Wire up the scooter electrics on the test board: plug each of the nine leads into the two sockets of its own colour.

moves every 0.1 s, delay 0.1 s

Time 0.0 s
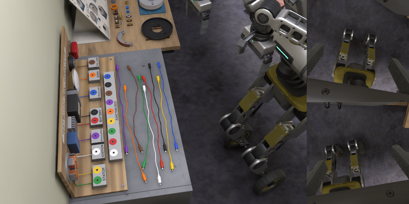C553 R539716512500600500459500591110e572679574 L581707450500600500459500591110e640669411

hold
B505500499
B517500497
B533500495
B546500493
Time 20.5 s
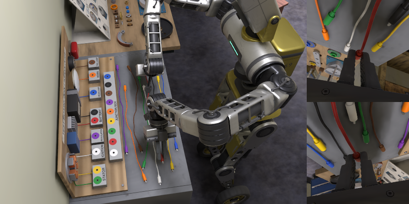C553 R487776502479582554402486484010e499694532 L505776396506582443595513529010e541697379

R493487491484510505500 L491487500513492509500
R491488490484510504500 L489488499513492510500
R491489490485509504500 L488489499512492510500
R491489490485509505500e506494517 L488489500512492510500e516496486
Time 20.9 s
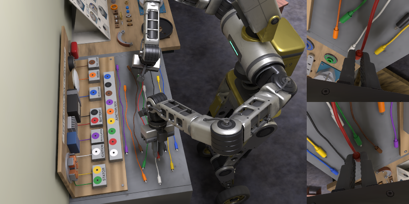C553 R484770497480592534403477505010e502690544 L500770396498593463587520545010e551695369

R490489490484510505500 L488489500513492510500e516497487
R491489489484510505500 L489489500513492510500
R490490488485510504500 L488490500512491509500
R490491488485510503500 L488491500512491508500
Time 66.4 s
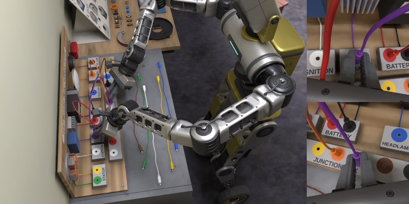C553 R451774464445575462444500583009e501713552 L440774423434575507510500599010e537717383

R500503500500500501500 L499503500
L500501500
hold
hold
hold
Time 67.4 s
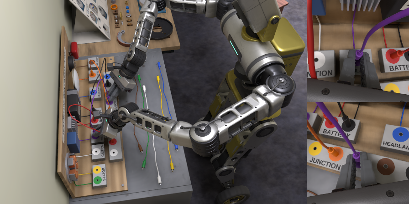C553 R451776464444574462444500583009e501715551 L440776422434574507510500599010e537719383

R503526502503500496500e498506492 L503525499499500495500
R504529503504500494500e498507492 L504529499499500494500
R505530503 L505530499499500493500
R505531503504500493500 L505531499
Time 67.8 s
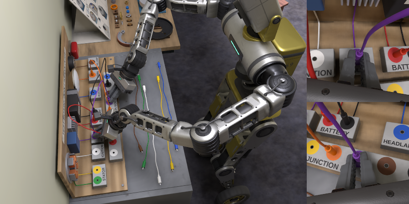C553 R451778464444574462444499583010e500715550 L440778422433574507510500599010e537720384

hold
hold
R505529503 L505530499
R503519502502500494500 L503520499500500494500
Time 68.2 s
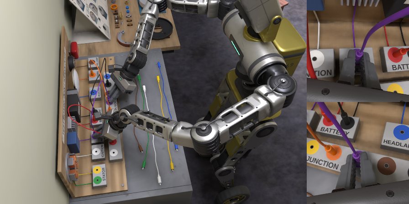C553 R451778464443573463444499583009e500716550 L440778422433574507511501599010e537721384

R501509501501500496500 L501509499500500497500
R501503501500500497500 L500503499500500498500e499496500
R500500500500500498500 L500500499500500499500
R500499500 L500499499
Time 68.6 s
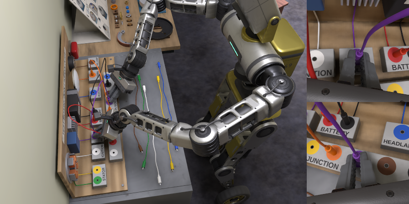C553 R451778464444574462444500583009e501716551 L440778422433574507511500599010e537720383

hold
R501499500500500500500
L500499499500499500500
hold
hold
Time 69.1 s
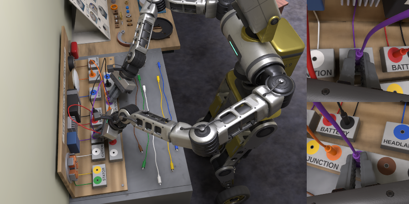C553 R451778464445574462444500583009e501715551 L440778422434574507510500599010e537720383

R500499500500500500510 L500499499500500500510
L500499499500500500509
hold
L500501501
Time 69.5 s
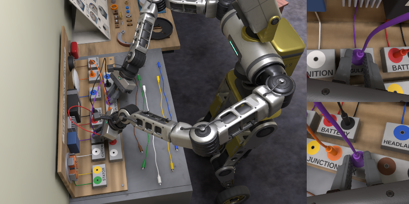C553 R451778464445574462444500583019e501715551 L440778422434574507510500599019e537719383

R501500501 L500500501
R503497502 L503497501
R505492503 L507491500
R508484506501499500500 L513482498499501500500
R512477508502498499500 L520474498498502498500
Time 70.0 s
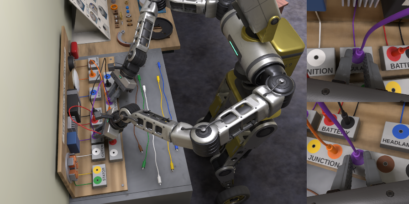C553 R452776465445574462444500583019e501714552 L442776422434574507510500599019e538718382

R514472509504497498500 L527467498497503496500
R513469508506496497500e504474507 L531463498496505495500e514471481
R512465506508494496500e503470502 L533462498494507493500e514470485
R511461505511493495500 L534463498492509491500e513471489
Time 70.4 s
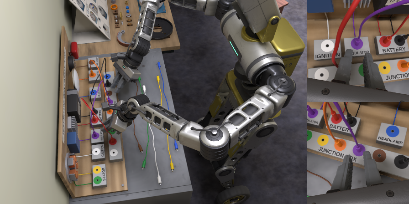C553 R457764469448578464440497580019e503706557 L453762421437578507515504599019e544709374

R510459504512492495500 L533464498490510490500e511473493
R511462503513491494503 L532469496490511489504
R512474504513491494500 L528479491490511489500
R513488505513491494500 L524490486489511489500
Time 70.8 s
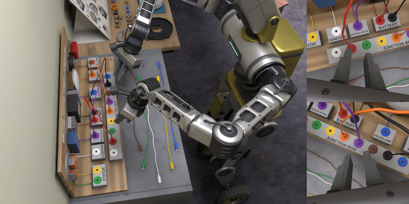C553 R462747471458587473430488570022e504693555 L467746420449586504531514594023e549697370

R513498506514490494500 L521498482489511488500
R513502506514490494500 L519503480490511488500
R514504507514491494500 L518504479490511489500
R514504507513491494500 L518504478490511489500
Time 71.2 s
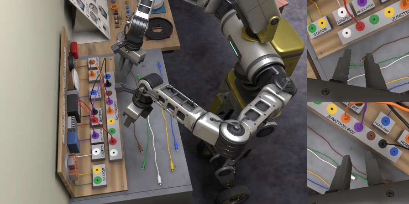C553 R468744473470594487419482556022e504689550 L477744413465594497549521584023e552694368

R514504507513491494500 L518504479490511489500
R514505507514491494500 L518505479489511489500e503494499
R514509506514491494500 L517508480489511489500
R513513506513491494500 L516512481490511489500
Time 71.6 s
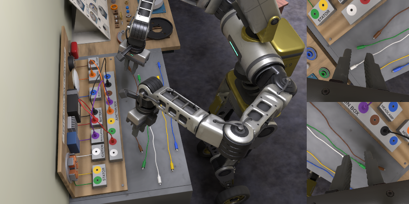C553 R474746477479598503410479539022e503687545 L485746403480597486567524571023e554693367

R512518506513491494500e497502484 L515519483490511489500
R513523505513490494500e496505482 L515523484489510489500
R513525505513490494500e496507481 L514524485489511490500
R512525505513491494500 L514524485490511490500
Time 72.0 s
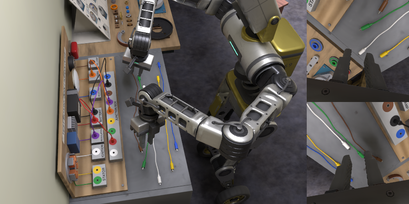C553 R480753479486597521404482522022e501689538 L492753395493596473581521555023e554694367

R512524505513491494500 L514525485490511489500
R512525505514491494500 L513525485490511489500
R510526505514491495500 L512526488490511489500
R508526503513490495500 L510526490490511490500e489508508
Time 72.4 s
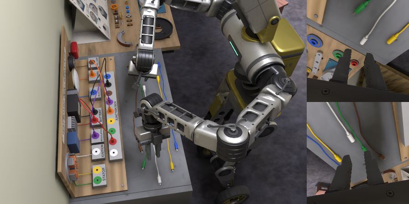C553 R486764481491592539401488504022e500693529 L498764389502591459592514537023e552697367

R506526502512491494500 L507526493490510490500e487507511
R504525502512492494500 L504525496491509491500
R502520501509494496500 L503520498493507493500
R501512500505496498500 L502512499495505496500
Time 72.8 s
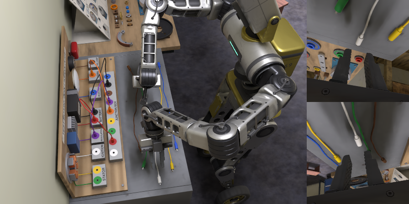C553 R489777483492582557401498488022e499703516 L502777385509582444598502519023e545702373

R501505500502498499500 L501505500
R500502500 L500501500
hold
hold
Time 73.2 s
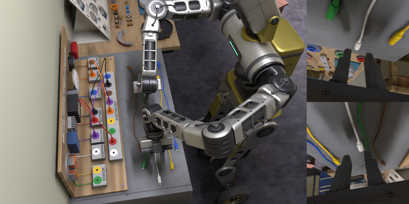C553 R489779483491580559401500485022e499704515 L502779385509580441599500516023e545703373

R499501504504500501500 L501502496496500499500
R498503509508500501500 L501504491492500498500
R498506511510500501500 L501506488490500498500
R498508512511500502500 L501507488489500499500
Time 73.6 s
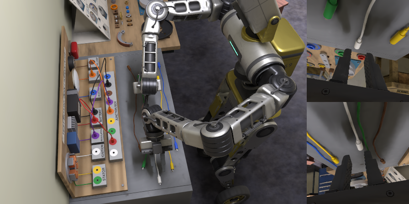C553 R488780485491577564401500485022e500705514 L503780383510577437599500516023e543704375

R499509510509500502500 L502509491491500499500
R499510506506500501500 L501510493494500499500
R499511503e502504493 L501511496
R501510501e501503496 L500510499
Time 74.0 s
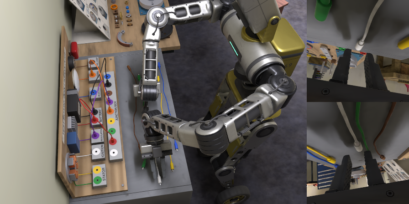C553 R488785489489567574401500485022e501709509 L503785379512567427599500516023e541708378

R504505500 L500506500
R507502501
R505502501 L500502501
R502504500 L500504501
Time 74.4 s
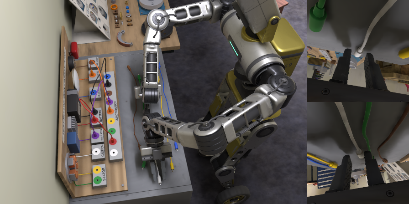C553 R489787489489567573401500485022e501710509 L503787379512567427599500516023e540709378

R500504500 L500504500
R500503500
L500501500
hold
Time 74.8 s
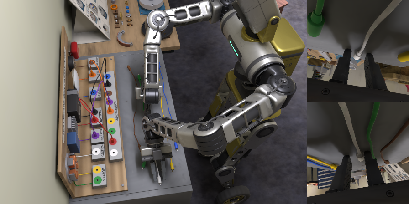C553 R490788489489567573401500485022e501711509 L503788379512567427599500516023e540710378

hold
R500501500500500500477 L500501500500500500477
hold
hold
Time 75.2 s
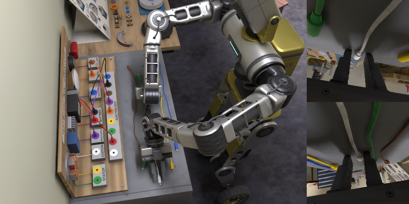C553 R490788489489567574401500485011e501711509 L504788379512567427599500516011e540710379

L499501499
R499500500
R499496499498500501500 L499497500502499501500
R499491499496502501500 L499491500504498503500
R500484498492504502500 L499484501506496505500
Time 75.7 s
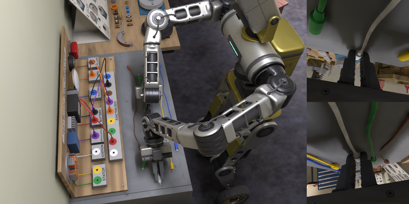C553 R490787489489568572401499486010e501710509 L503787379512568428599501517010e540710378

R500479497489505504500 L500479502509494507500
R499479495487507505500 L499478502511493509500e516484483
R499480494486508505500 L498480501512492510500e518485483
R497482492485508505500 L496483500513491510500
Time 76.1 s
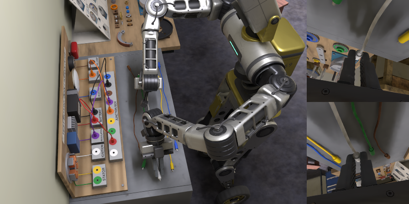C553 R489778487490579560401491496010e499703517 L503778380509579440596510526010e546704372

R495484491485508505500 L495485499513491510500
R493486488485507505500 L492486498513492510500
R492488487485507506500 L491488497513492510500
R491489486484508506500e501492516 L491488496512492511500
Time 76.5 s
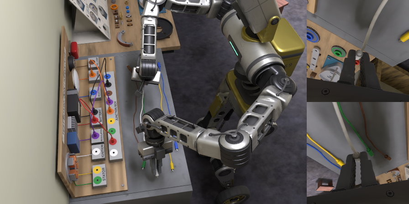C553 R487771483489591541402484510010e499697527 L500772379502590457589517541010e555700365

R490489486484508505500e502491516 L491489496512492511500
R491489486485507505500 L491489497513492510500
R491489485485507505500 L491489496513491510500
R491489484484508505500 L490490496513491509500
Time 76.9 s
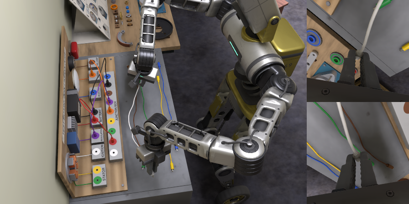C553 R483766476485597520406480526010e500694534 L496766377491597475580522556010e563700359

R491490484484509504500 L490491497513491508500
R491491483485509503500 L490491498513491508500
R491492483485509502500 L490491498514490508500
R490492483484509502500 L490492498514490507500e511501495
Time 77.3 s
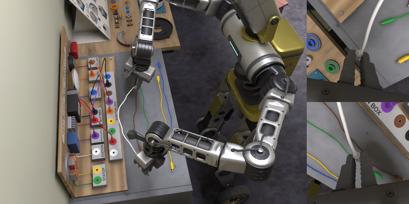C553 R479762469481598499411483543010e500694539 L491762376481598493568518571010e569702356

R490492482484509502500 L490492499514490507500
R491493481485509501500 L489492499514490507500
R491494480485509501500 L489494500513490506500
R490496477485509501500 L487496503513490505500
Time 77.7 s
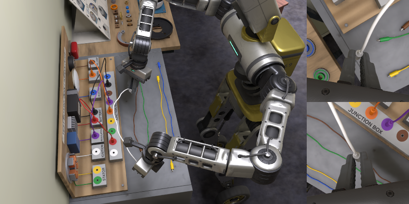C553 R475759461478595479419494558010e500697542 L487759375470595510554508584010e573703354

R490498473487509501500 L484498509512491505500
R490501467490508500500e496506480 L479502518509492504500
R490504461492506500500e496506471 L474504526507493503500
R489506458493504501500e497507466 L469506533506495502500
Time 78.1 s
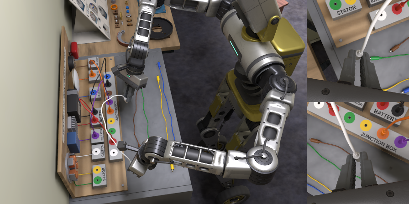C553 R470758445473589464428506569010e498700535 L477759383461590521541496591010e568705355

R489506459494504501500 L467507536505496502500
R492505466495503502500 L467508533503497504500
R495504476496503503500 L467509527502497505500
R497501487497502505500 L466510520502497506500e477506518
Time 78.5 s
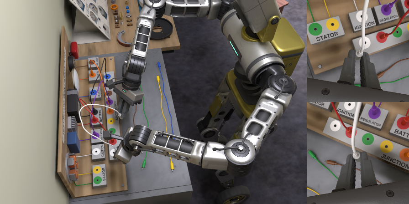C553 R466761431470586459431509571010e498703524 L464762396457587524537493593010e558707361

R498501495497501507500 L466511515501498508500e479507517
R499500500497502508500e499500502 L469513512501499508500e482511516
R500500501497502508500e500496504 L472515511500499508500
R501501500498501508500 L478517508499499509500
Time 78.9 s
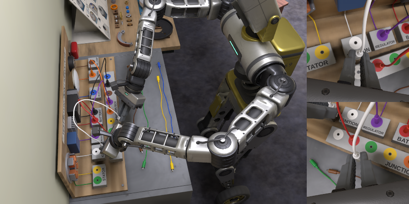C553 R466761429460581457432506573010e498704523 L449767403447581525535494594010e548711369

R500500500498500508500 L484518505499499509500
R500499500499499506500 L491513503500500507500
R500500500499500504500 L496509501500500505500
R500500500 L498504500
